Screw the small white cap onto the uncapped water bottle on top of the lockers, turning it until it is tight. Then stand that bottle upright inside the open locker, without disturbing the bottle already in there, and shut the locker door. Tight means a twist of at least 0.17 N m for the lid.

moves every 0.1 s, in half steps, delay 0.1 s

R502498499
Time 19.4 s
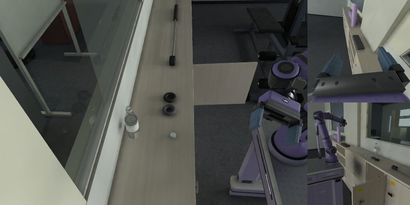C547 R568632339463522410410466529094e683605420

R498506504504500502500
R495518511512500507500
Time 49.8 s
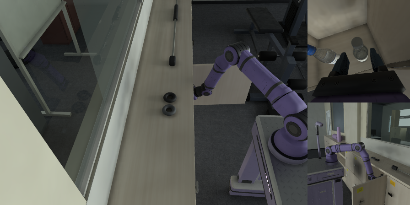C547 R536817556420556522526500597057e600690516

R601480479499500498500
R600470485498502497492
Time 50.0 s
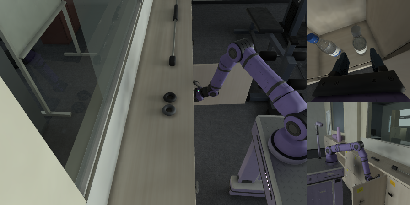C547 R547816554420556522526500596054e605686517

R594456493498502497500
R589446501498504494492
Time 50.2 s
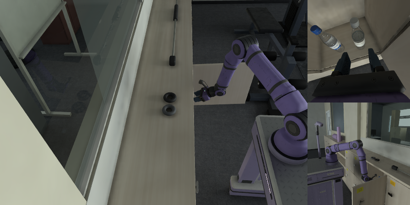C547 R558813553421557522527500596049e610681517

R581436511497504492500
R573428519497504492493
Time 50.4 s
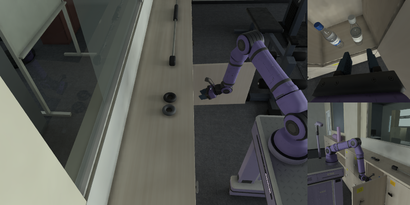C547 R567806553423559523529500596041e615673516

R569422524497506492500
R564418525496506493492
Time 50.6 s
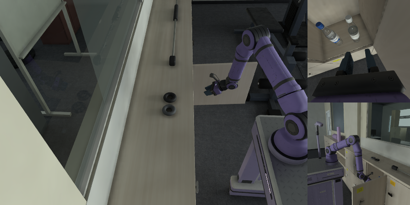C547 R575799556425562524530500595034e620665514

R562418526496506493500
R561420527497506492492
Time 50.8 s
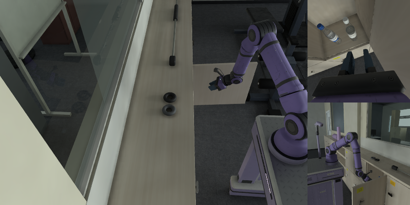C547 R582790559427564524533501594026e624657510

R562420526498506489500
R564418525497506492492
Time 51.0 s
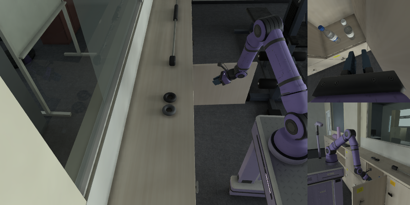C547 R589781562430567525535501594018e627650506

R564420525497508492500
R564420528497508492497
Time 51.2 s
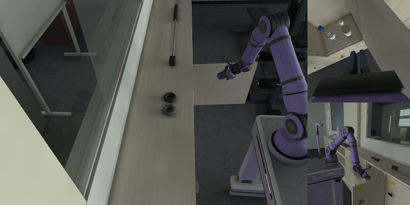C547 R596773565433569526537501593010e631643502

R560422525497506492500
R556428523497506492495
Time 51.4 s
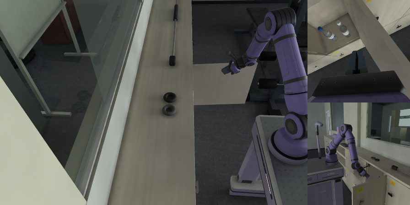C547 R602764569436572527540501592003e633638498

R544444516
R528462510501502497500
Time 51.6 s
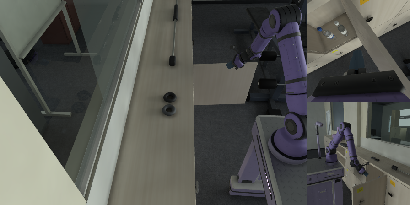C547 R608757571438574528542501591000e635635495

R515480505
R504492499
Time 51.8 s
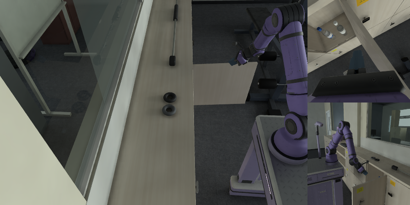C547 R611754572439574528542500591000e635633493

hold
hold
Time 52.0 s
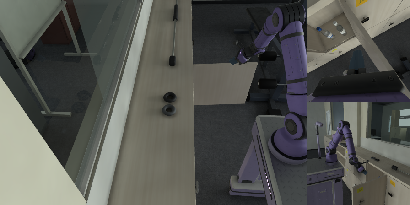C547 R611753572439574528542500591000e635633494

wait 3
R501498497
hold
hold
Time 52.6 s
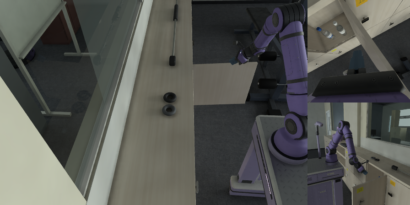C547 R611754572439574528542500591000e635633494

hold
R504498521497500495500
R507500551496500491500
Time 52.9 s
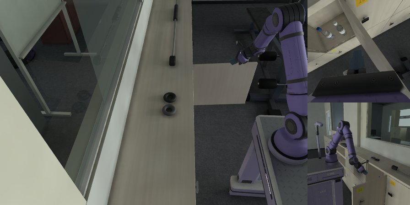C547 R611754573440575528542500591000e634634494

R509502576494500487500
R511504593492500484500
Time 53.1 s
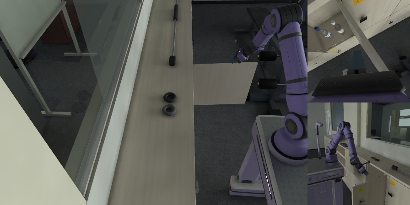C547 R611754580443578526542500591000e632638498

R514510601493502483500
R510522596493502483500
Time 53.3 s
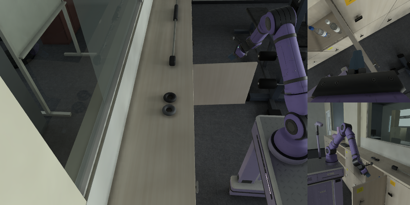C547 R612755591448582524542501591000e628645503

R509554568497500488500
R505582530498500494500
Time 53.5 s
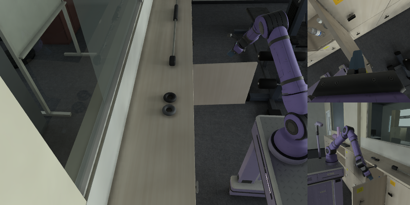C547 R613759601453586522542500591000e625654509

R506574487
R502546456502500499500
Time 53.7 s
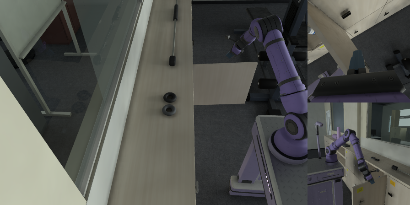C547 R614769603455587521543501591000e625659512

R504518437502498499500
R502504430
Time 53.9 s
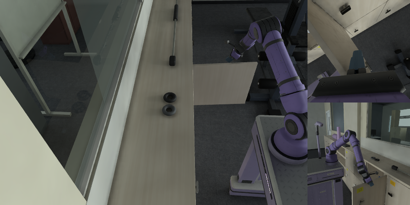C547 R614773597455587521542500591000e626656510

R499498422500498500500
R493498416498496501500
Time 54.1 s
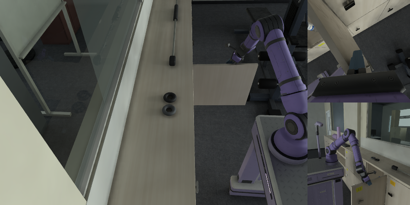C547 R614773589455587521542500591000e627651507

R487498408498496501500
R481498405500496500500
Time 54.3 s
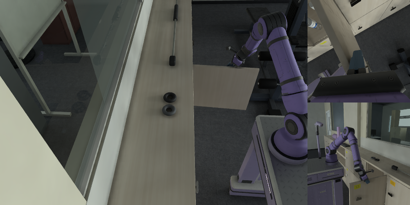C547 R613773580454587520540500592000e628646504

R470498400500496500500
R462498398500494500500
